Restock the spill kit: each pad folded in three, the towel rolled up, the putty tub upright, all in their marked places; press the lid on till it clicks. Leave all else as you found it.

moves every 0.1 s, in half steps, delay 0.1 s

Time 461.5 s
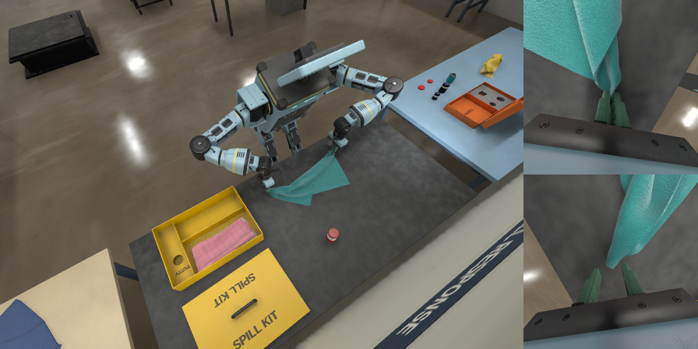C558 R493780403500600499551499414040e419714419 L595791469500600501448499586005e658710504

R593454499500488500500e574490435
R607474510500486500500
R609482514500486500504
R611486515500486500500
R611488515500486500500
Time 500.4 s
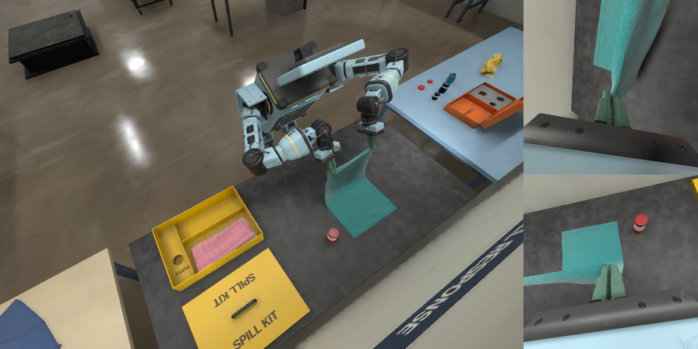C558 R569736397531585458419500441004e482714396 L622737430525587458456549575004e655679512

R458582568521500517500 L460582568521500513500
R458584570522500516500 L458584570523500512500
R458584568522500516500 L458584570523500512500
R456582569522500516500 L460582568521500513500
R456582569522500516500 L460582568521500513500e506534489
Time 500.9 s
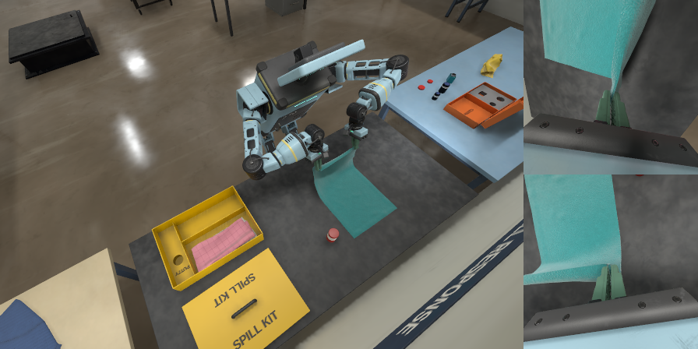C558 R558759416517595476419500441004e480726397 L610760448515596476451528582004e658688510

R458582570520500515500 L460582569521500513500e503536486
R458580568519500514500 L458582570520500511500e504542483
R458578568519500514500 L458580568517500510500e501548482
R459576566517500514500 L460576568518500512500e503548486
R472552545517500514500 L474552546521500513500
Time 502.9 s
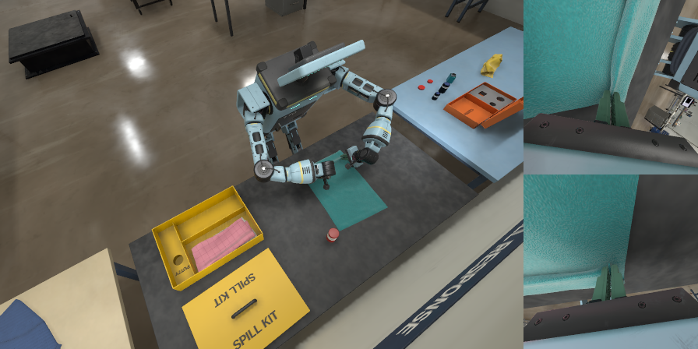C558 R553790424474589536419500441004e490738401 L606790456467577555461436566004e649718491

hold
hold
R501500497500500500510 L501500497500500500510
R502498495498500501521 L504496494500500500521
R507488491495496498500 L507488491494500496500
R510478487493492494510e506472493 L509480485485500491506
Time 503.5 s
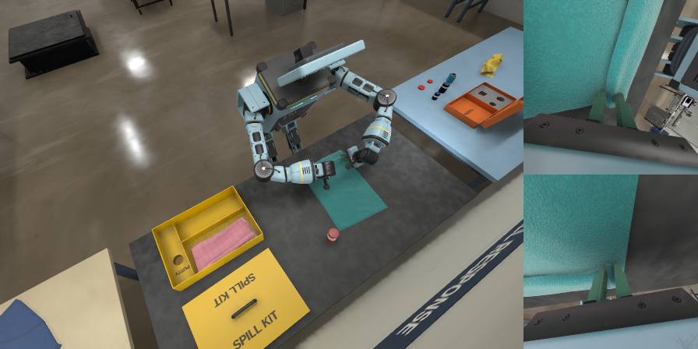C558 R553789423474590535420500440025e491737401 L606790455467577555460436566025e649717491

R513468486489488490500e502464490 L508468483477500486500
R512464488486484488500 L504462485471500482503
R507470497488476488500 L497470493473500483500
R504478505491472489503 L492480497479500487500e508462514
R501488508494468492500 L491488500483500492500
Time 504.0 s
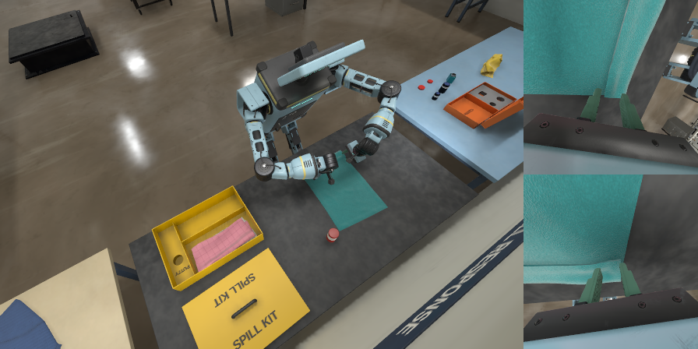C558 R556781421478595522431501428035e491730399 L607782452479591536453458578034e653706496

R501492506494466492500 L492492501486500493500
R501494506494464492500 L493494503488500492500
R501494508494464492500 L493494503488500492503
R502494510496464491500 L491494504488500492500
R502494510497464493503 L490494502486500493500
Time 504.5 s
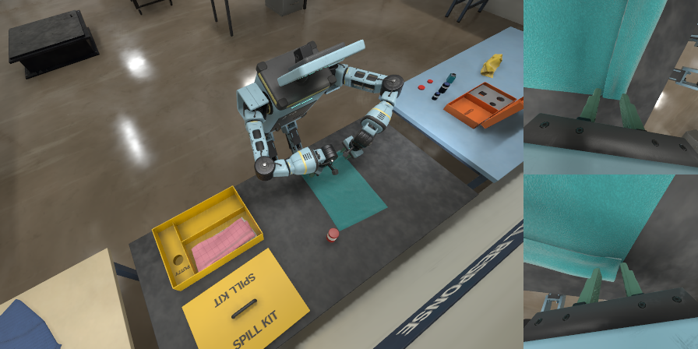C558 R556779423481598509458500409035e492729399 L605780452486596524451473583037e654701499

R502494510495464493500 L488494503486500493500
R501494513494466492505 L489494505488500492500
R501494513496466491500e497488497 L489494505488500492500
R501494513496464491500 L487494506488500492503
R502494514494464492500 L487494506488500492500
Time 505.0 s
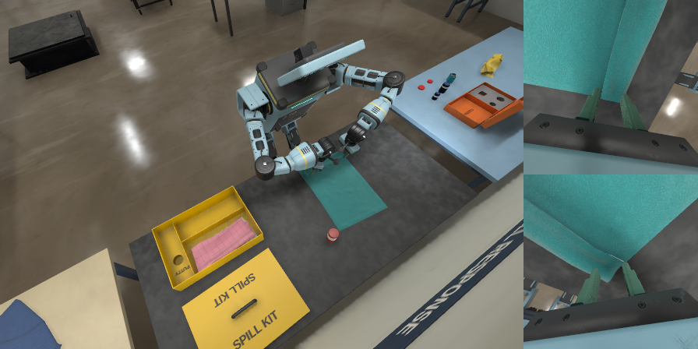C558 R557777426487599499490498400040e492726398 L602778453493599511449487585037e654698500

R502494514494466492500 L487494506488500492500
R502494514496466491500 L487494506488500492500
R502494514496464491503 L485494506488500492503
R502494514494464492500 L485494506486500493500e492478497
R503492516495464493500 L487494506486500493500e492478497
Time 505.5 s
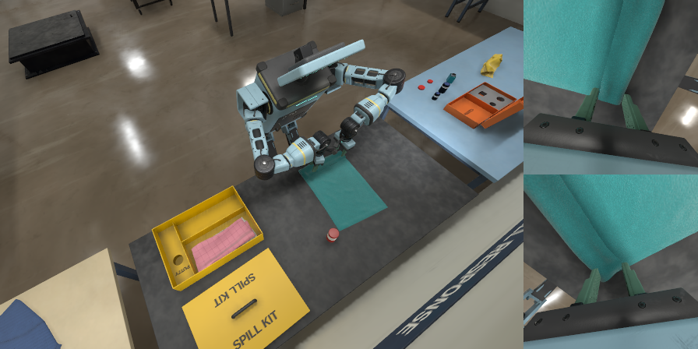C558 R557776430497600491524492403043e491725398 L598776455501600499449501586043e653694500

R503492516497466493500 L487494506488500492500e493488494
R503494516496466491500 L487494506488500492500e492494492
R502496510497474493500 L491494504491500495500e494488496
R501500506498484496500 L494498502495500498500e494494496
R502498504 L498498501497500499500e500498500
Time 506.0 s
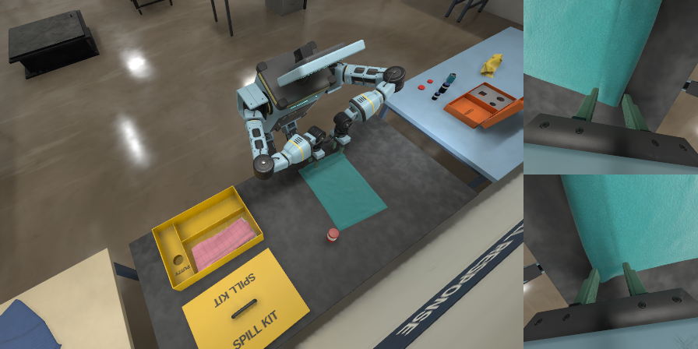C558 R558774434506599488550486414043e490724397 L595775456507599489449513585043e652691498

hold
L500500500
hold
R497506503 L498506501
R486536519501500502500 L491536510
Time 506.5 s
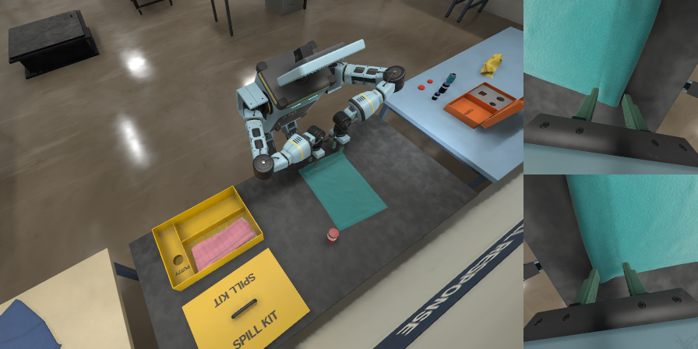C558 R558774434507599488551486415043e490724398 L594775456507599488449514585043e652691498

R476568534501500502497 L485568522503500501497
R476576534503500501500 L484576522
R482568525503500501496 L489568516501500502496
R491550510497500499500 L495550504497500499500
R501534497494500496496e499512503 L502534495494500496496e493518488
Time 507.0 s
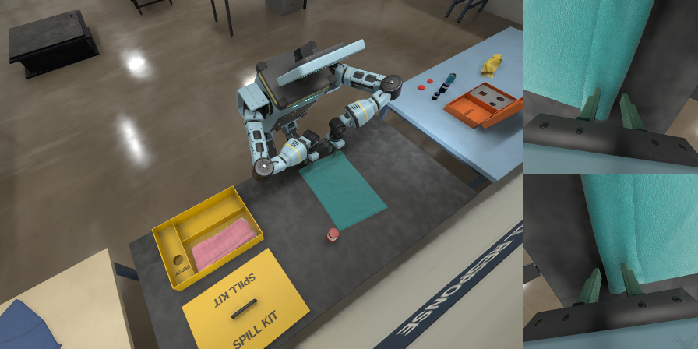C558 R553791441506599489551488415036e489735400 L591792461506599490449512585036e650703493

R507518491487500490500 L507516491488500492500
R509508485479500487496 L509510485479500487496
R513510479474500485500 L514512481473500483500
R516510471471500484496 L517512473471500482496
R518514471479502487500 L520514470479500487500
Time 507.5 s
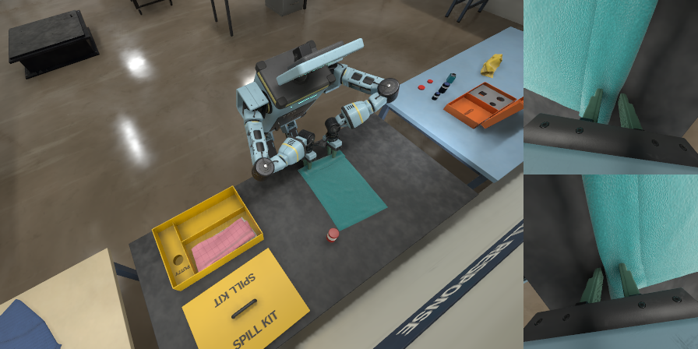C558 R553792441516595474550469419026e491736400 L591793461515596475451529582027e648704491

R513514475489502494496 L521516467488498492496
R515516474
R512516477495502498496 L514516481495498498496
hold
R508514483497502497496 L515516478494498496496
